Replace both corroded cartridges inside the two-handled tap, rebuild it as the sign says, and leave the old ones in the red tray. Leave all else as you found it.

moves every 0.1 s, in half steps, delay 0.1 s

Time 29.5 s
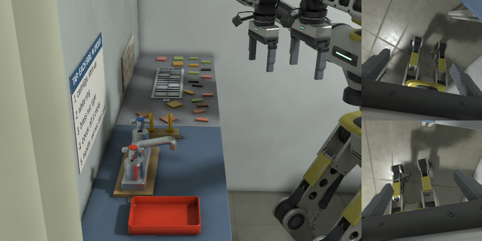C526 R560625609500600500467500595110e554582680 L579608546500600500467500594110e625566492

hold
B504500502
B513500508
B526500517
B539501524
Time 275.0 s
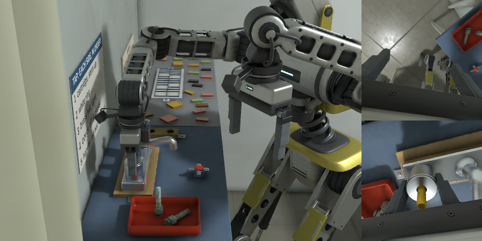C526 R467668522500600500502500600049e478603593 L534607445500600500443500582110e601578455

hold
hold
hold
R500476500e502484503
R500452500e504470502
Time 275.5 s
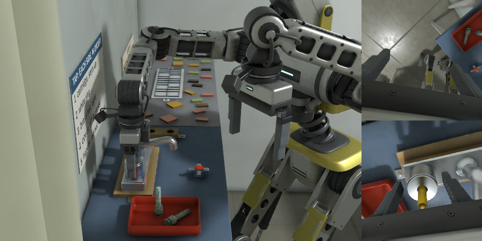C526 R467668522500600500502500600072e478603592 L534608445500600500443500582110e601578455

R501436502
R504430502
R524430509
R549436518500500500508
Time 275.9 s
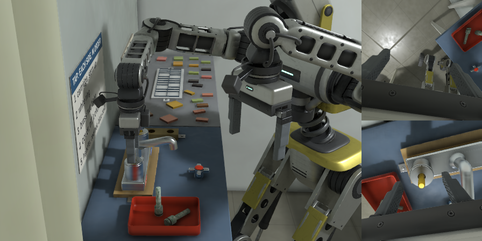C526 R467655522500600500502500600072e479596593 L534608445500600500443500582110e601578455

R576460528
R592486535
R597506536e500486528
R598518534e500490521
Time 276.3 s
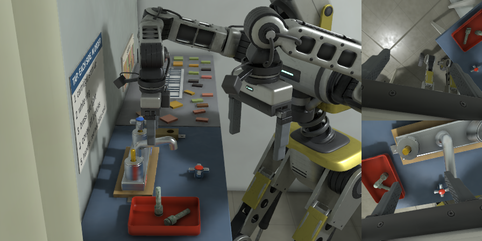C526 R483646528500600500502500600080e479590600 L534608445500600500443500582110e601578455

R593534534e499500510
R585550532e498506501
R570568524
R554580517
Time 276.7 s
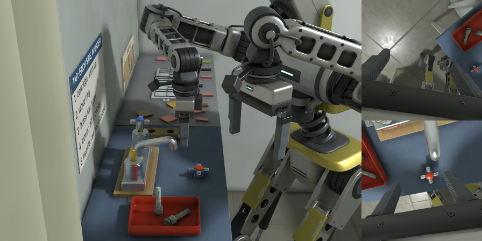C526 R503653535500600500502500600080e479589602 L534608445500600500443500582110e601578455

R532578512
R515564505
R504536502
R500512500
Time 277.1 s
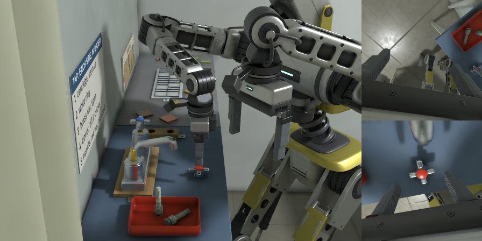C526 R511669538500600500502500600080e477596599 L534608445500600500443500582110e601578455

hold
hold
R500526500
R500550500
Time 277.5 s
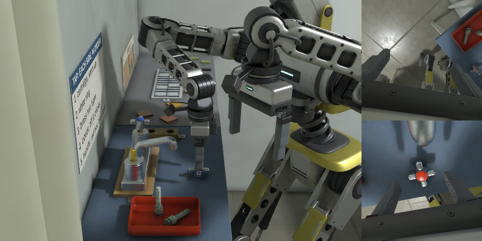C526 R511671538500600500502500600080e477597599 L534608445500600500443500582110e601578455

R500554500
R500544500e500516488
R500526500e500506493
hold
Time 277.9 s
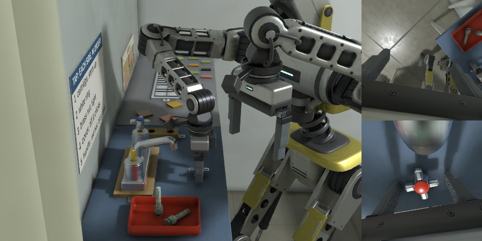C526 R511682538500600500502500600080e477602596 L534607445500600500443500582110e601578455

hold
hold
R500500500500500500460
R500500500500500500460
R500500500500500500460
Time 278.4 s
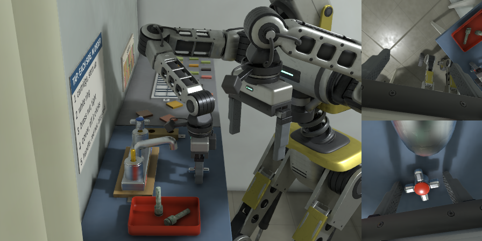C526 R511682538500600500502500600060e477602596 L534608445500600500443500582110e601578455

R500500500500500500490
R500500500500500500490
R500500500500500500490
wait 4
R500486500
R500468500
R497438499
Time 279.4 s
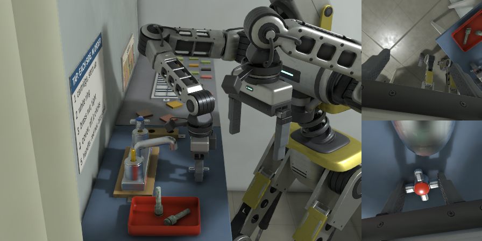C526 R511681538500600500502500600057e477602596 L534608445500600500443500582110e601578455

R495410499
R491396496
R483396494
R468400488
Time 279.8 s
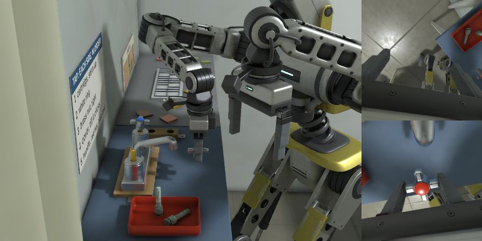C526 R510663537500600500502500600057e478593600 L534608445500600500443500582110e601578455

R453410483e511462512
R432434475
R415460468
R403484464
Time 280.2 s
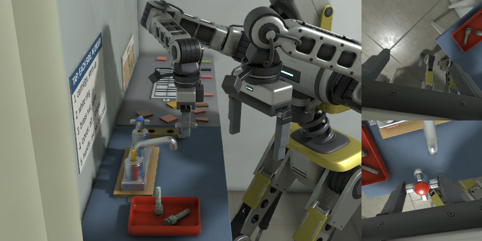C526 R499644534500600500502500600057e480586603 L534608445500600500443500582110e601578455

R397496462
R396502463
R402506466
R430526476
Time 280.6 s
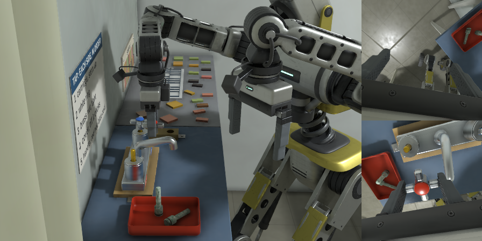C526 R477642526501600500502500600057e479589598 L534608445500600500443500582110e601578455

R461542485e499516482
R484532493
hold
R500502500
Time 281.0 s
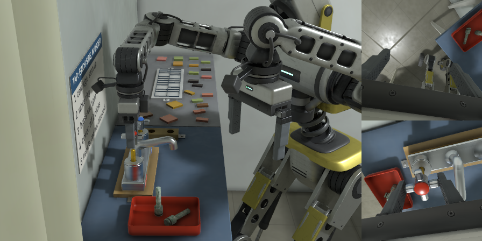C526 R467648522500600500502500600057e479593593 L534608445500600500443500582110e601578455

hold
R500502500
R500510500
R500518500
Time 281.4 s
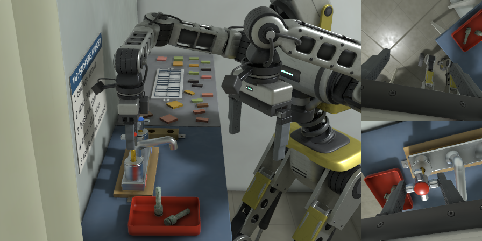C526 R467648522500600500502500600057e479593593 L534608445500600500443500582110e601578455

R500524500
R500524500
R500526500
R500530500
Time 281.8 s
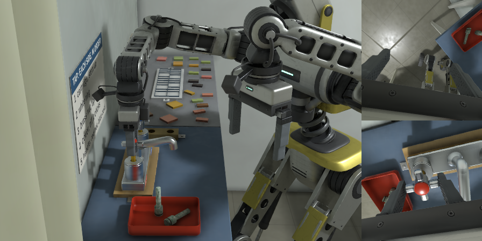C526 R467653522500600500502500600057e479595593 L534608445500600500443500582110e601578455

R500536500
R498538501
R500538500
R498542501
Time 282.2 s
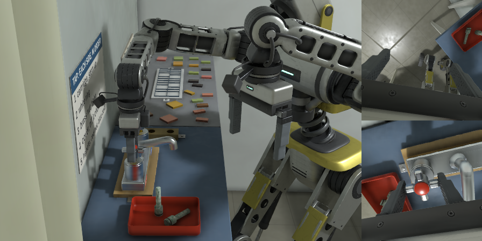C526 R467657522500600499502501600057e478597593 L534607446500600500443500582110e601578455

R500546500
hold
hold
R498522501
R498502501
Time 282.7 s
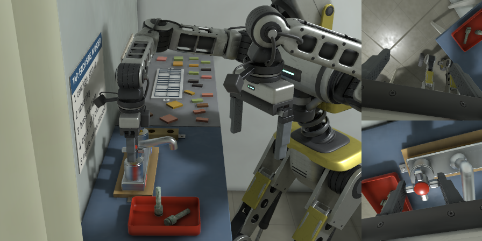C526 R467657522499600499502501600057e478598593 L535607446500600500443500582110e601578455

R500498500
R500496500
hold
hold
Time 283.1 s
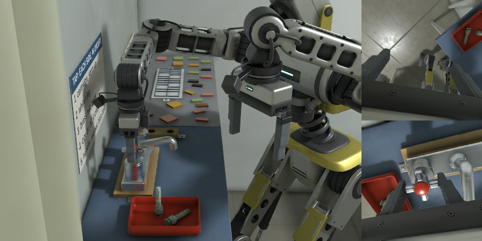C526 R467657522500600500502500600057e478598593 L534608445500600500443500582110e601578455

R500498500500500500523
hold
R500498500
hold
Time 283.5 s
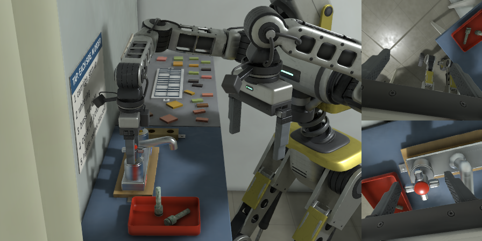C526 R467657522500600500502500600080e478597593 L534607445500600500443500582110e601578455

hold
hold
R500470500
R503440501
R521424500
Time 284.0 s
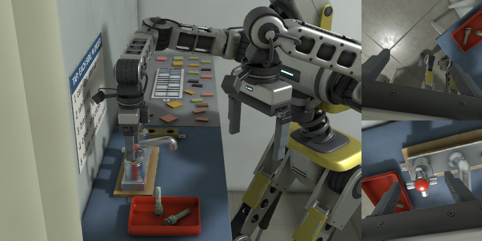C526 R467652522500600500502500600080e479596593 L534608445500600500443500582110e601578455

R544426500
R569442499e514456504
R585460499e513464502
R580476498
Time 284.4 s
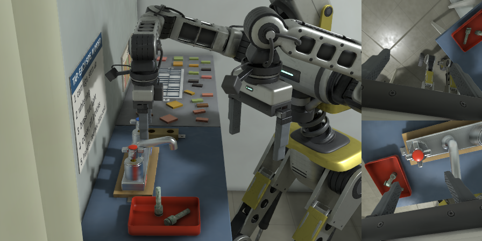C526 R479638522500600500502500600080e481588594 L534608445500600500443500582110e601578455

R562486499
R534494499
hold
R500500500
